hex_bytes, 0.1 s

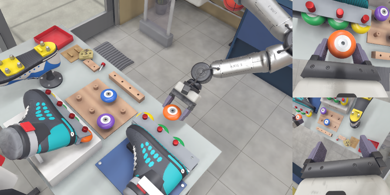R -255 473 943, -6 72 -69, -98 7 16, 94. L 149 774 538, -54 64 -55, -71 0 70, 69. Camera 865, 4 79 61, 100 -6 0

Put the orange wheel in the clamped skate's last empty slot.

8008008008008008000007E06988248008008005F0
